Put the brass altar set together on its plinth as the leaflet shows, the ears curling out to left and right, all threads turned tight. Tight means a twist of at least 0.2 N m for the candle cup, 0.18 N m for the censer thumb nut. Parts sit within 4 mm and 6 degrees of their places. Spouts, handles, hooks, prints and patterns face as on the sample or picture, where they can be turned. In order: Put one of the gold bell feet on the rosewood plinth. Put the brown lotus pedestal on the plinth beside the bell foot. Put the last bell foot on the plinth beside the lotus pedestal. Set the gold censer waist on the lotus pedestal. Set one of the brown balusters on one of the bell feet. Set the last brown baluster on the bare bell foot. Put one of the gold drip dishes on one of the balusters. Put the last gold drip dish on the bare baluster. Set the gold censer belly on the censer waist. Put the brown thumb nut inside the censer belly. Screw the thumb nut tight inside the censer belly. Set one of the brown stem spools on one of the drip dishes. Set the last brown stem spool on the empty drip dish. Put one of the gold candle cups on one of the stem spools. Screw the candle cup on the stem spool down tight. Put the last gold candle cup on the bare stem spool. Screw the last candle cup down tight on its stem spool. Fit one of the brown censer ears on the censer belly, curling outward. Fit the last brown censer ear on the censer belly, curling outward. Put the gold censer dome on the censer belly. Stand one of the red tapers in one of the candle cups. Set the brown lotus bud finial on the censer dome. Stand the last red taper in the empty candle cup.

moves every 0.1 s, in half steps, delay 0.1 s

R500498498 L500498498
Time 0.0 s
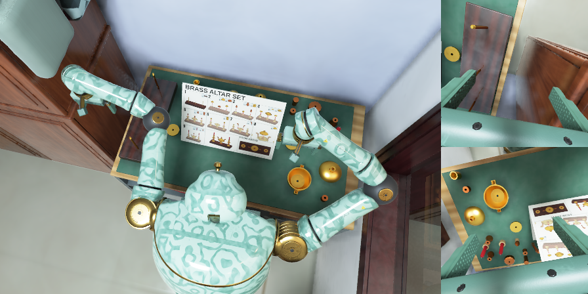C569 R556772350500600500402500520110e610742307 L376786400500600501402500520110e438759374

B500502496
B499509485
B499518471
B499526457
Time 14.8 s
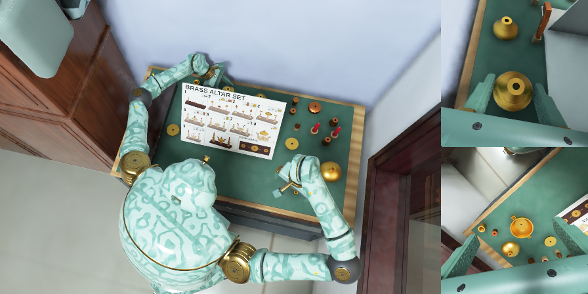C569 R551778318500600500425500566110e577747254 L498840449565571474463500407057e406794415

L407446506500512500500
L406448509500512500500
L405450510500512500500
L404450508498512501500
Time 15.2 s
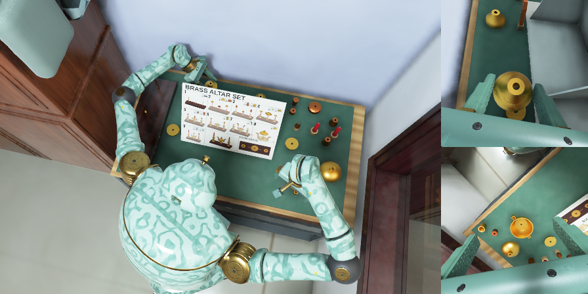C569 R551778318500600500425500566110e577747254 L481831450564571470457501410057e396790414

L404450508498512501500
L404452508499512498500
L404452508499512498500
L402450509500512500500
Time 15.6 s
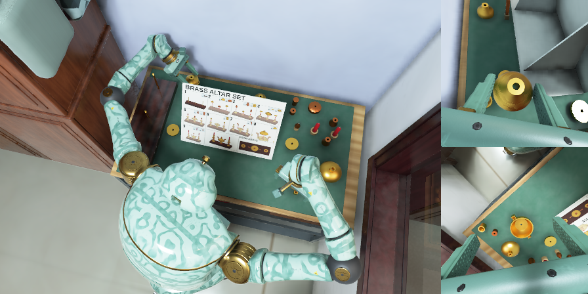C569 R551778318500600500425500566110e577747254 L460820452561571464449500414057e387785411

L405450510500510500500
L415454510500508500500
L426458510500508500500
L445466509500506500500
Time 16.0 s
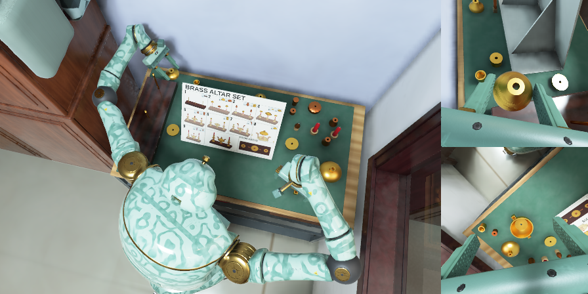C569 R551778318500600500425500566110e577747254 L438809454558571460443500418057e382780409

L465476505500504500500
L482488503
hold
hold
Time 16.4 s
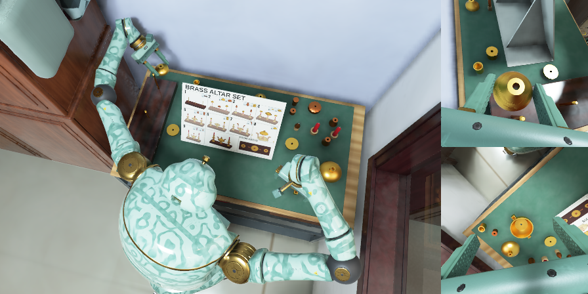C569 R551778318500600500425500566110e577747254 L431806456557571459441500419057e383778409

hold
hold
L484500499
L467504498
L454506497
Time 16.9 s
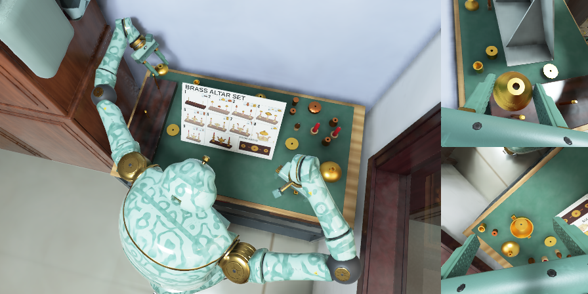C569 R551778318500600500425500566110e577747254 L430806456557571458441500419057e382778409

L453508499
L466514499500502500500
L482520498
L493518497
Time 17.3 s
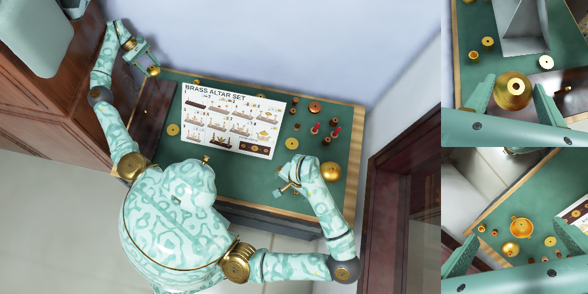C569 R551778318500600500425500566110e577747254 L421809456557571458440500420057e379779407

L496516498
L499522498
L500530500
L500546500
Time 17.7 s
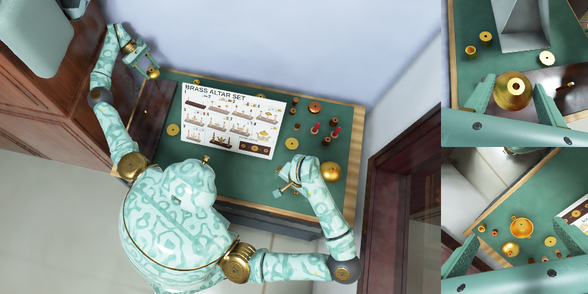C569 R551778318500600500425500566110e577747254 L421814455557571458440500420057e379780407

L499560498
L499566498
L499566498
L499566498
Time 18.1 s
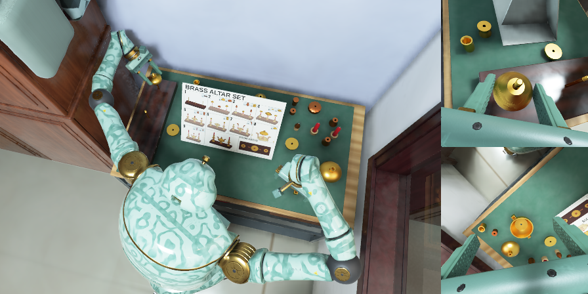C569 R551778318500600500425500566110e577747254 L420826455557571458440500420057e379784407

L499566498
L497556499
L497542499
L500528500
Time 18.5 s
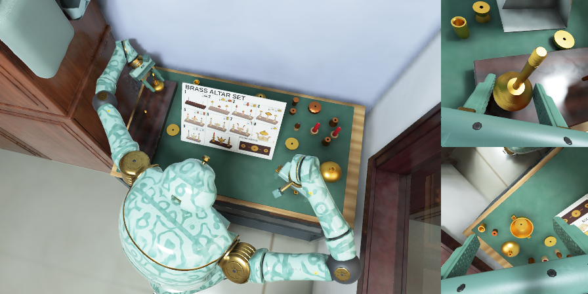C569 R551778318500600500425500566110e577747254 L420840455557571458440500420057e380788408

L502516499501500502500
L499506498
hold
hold
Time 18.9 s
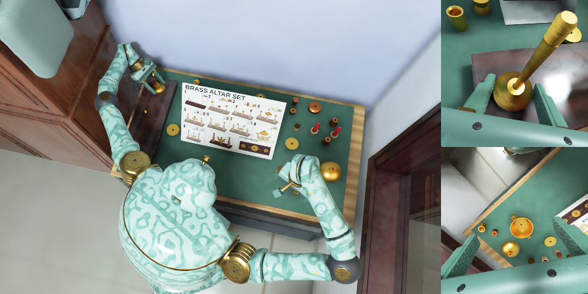C569 R551778318500600500425500566110e577747254 L421844455556571458440500420057e381790408

hold
hold
L500500500500500500518
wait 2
L499498498
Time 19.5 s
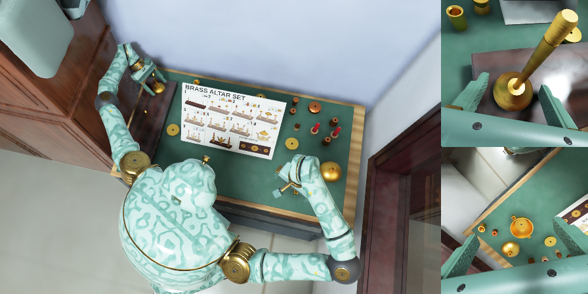C569 R551778318500600500425500566110e577747254 L421844455556571458440500420075e382790408

hold
hold
hold
L500482500
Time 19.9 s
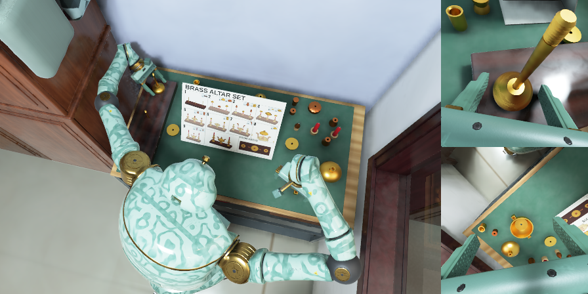C569 R551778318500600500425500566110e577747254 L421844455556571458440500420075e381790408

L500460500500498500500
L507436500501494502500
L516418501502486503500
L529406504503476505500
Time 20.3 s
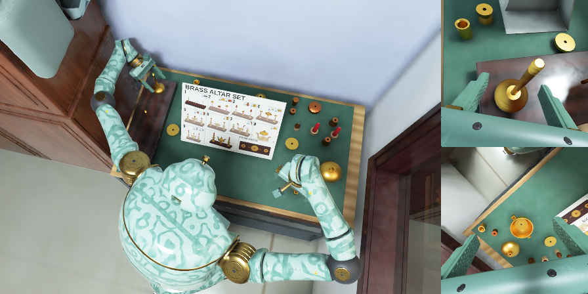C569 R551778318500600500425500566110e577747254 L422832456558572462445500417075e377786406

L539402504503468505500
L545402505502466506500
L548404506502464506500
L549406505502462506500e491480494
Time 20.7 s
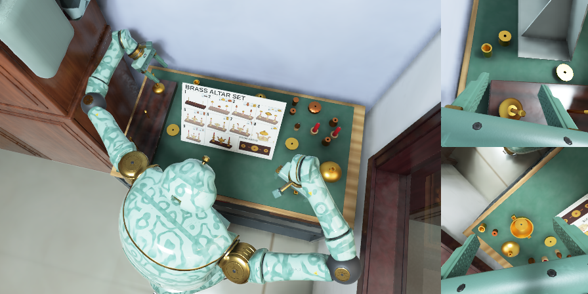C569 R551778318500600500425500566110e577747254 L430813457561576476464500407075e372782403

L548406503502462506500e497476499
L550408502502462506500
L554412501500464507500
L556414500499464506500
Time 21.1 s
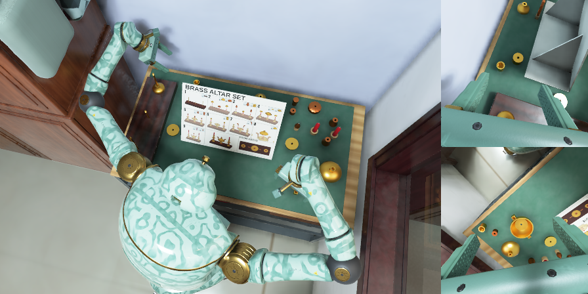C569 R551778318500600500425500566110e577747254 L441793458561579495491500400075e372777403

L557416497499462506500
L555418496499462506500
L556418493499462506500
L558422492498462504500
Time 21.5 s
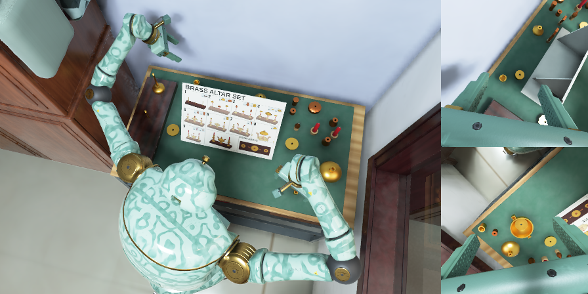C569 R551778318500600500425500566110e577747254 L453775457556582511519500402075e380772407

L559424491499464503500
L561426490499464503500
L561426487499462503500
L560428485499462503500
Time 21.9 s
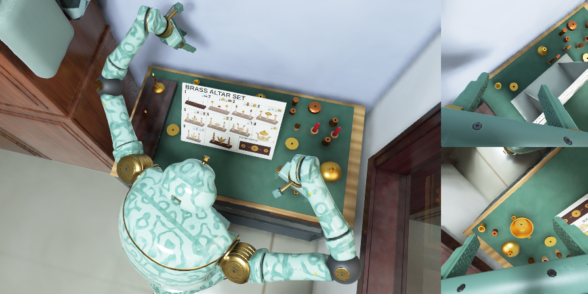C569 R551778318500600500425500566110e577747254 L468757455548584527549499413075e396759411

L559430483499464503500
L556438483498466501500
L550446485498470501500
L536458489500478500500
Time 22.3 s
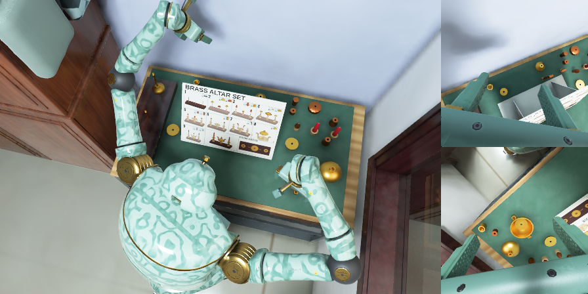C569 R551778318500600500425500566110e577747254 L480743452538585536570499428075e412746408

L523472491501484502500
L511486495
L503496498502498499500
hold
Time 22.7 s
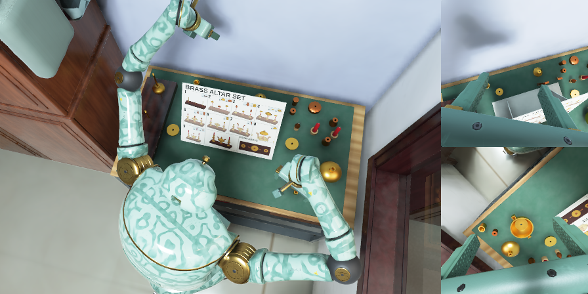C569 R551778318500600500425500566110e577747254 L484740451535585539575500434075e417742406

hold
B500500501
B501498510
B503494527
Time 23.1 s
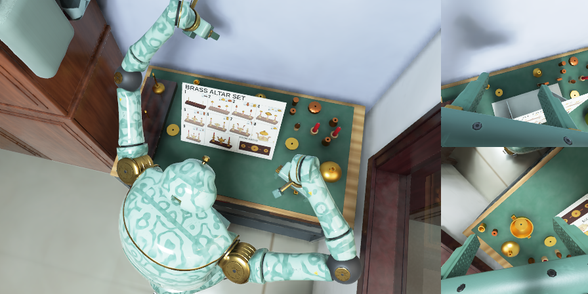C569 R551778319500600500424500565110e578747256 L482740451535585540576500434075e415742406

B505490544
B507488556
B507488559
B506489555
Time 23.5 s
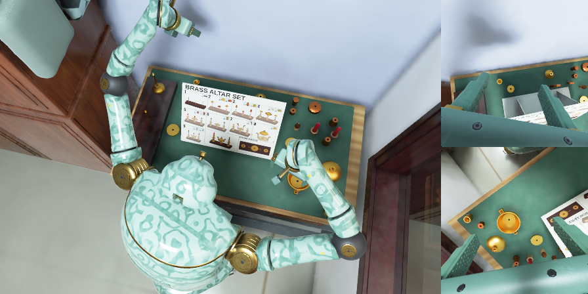C569 R549778332500600500416500555110e583747270 L463740454530585544584500445075e405742402

B505491544
B503494527
hold
B501500501
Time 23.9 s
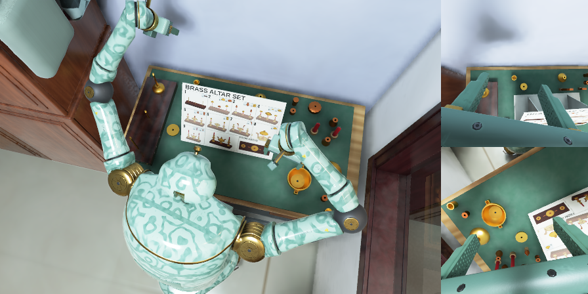C569 R546778343500600500411500545110e587747288 L447740455525585547589499455075e392742395

B501500501
B500499504
B500499506
B501499507
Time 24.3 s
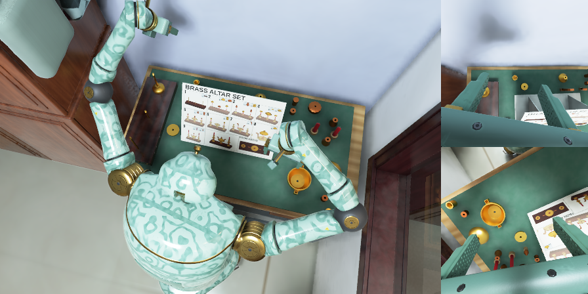C569 R545778344500600500410500544110e587747289 L445740455524585548590500456075e391742394

B501498509
B501498510
B501498511
B501497512
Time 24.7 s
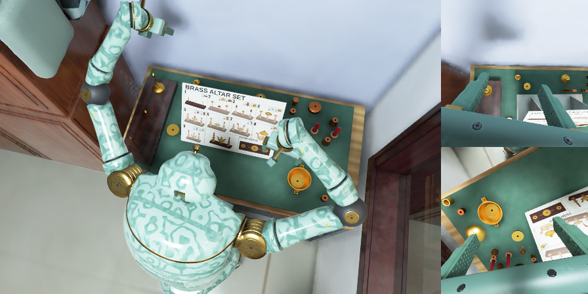C569 R544778346500600500409500542110e587747292 L442740454523585548591500458075e390742393

B502497513
B502497514
B502497515
B502497516
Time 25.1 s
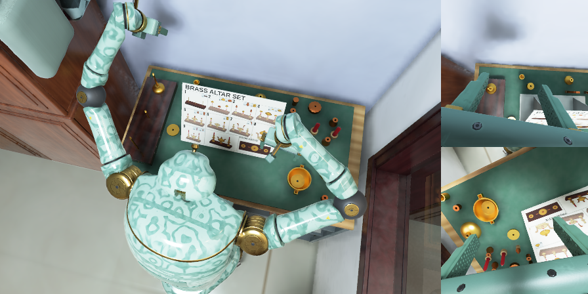C569 R542778351500600500407500537110e588747299 L435740454521585549593500462075e385742390

B502496517
B501496517
B502496517
B502497518
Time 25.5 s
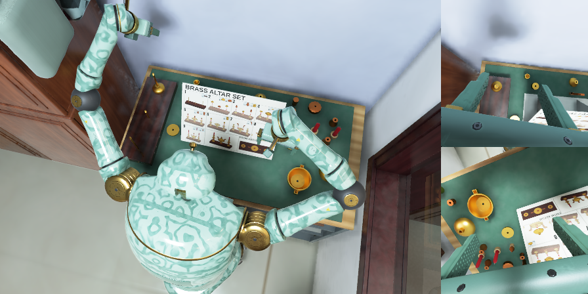C569 R541778355500600500406500533110e588747305 L428740453518585550594500466075e382742387

B502497518
B502496518
B502496517
B502496517
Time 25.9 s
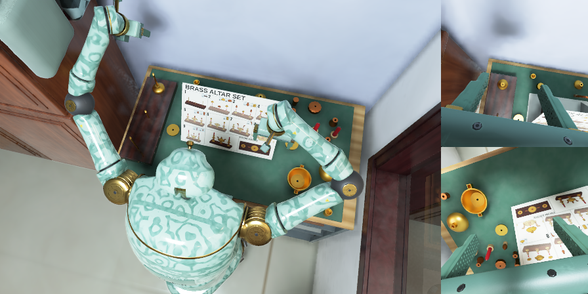C569 R538778360500600500404500528110e588747312 L420740452516585551596500471075e378742383

B502497516
B502497516
B501497515
B501497515
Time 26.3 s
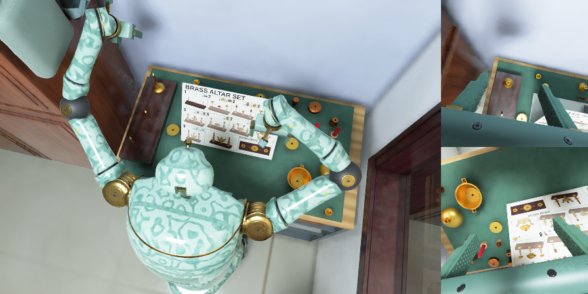C569 R535778365500600500403500523110e587747321 L412740450513585552597500477075e374742379

L500498498 B502497514
B502497513
B501497511
B501498510
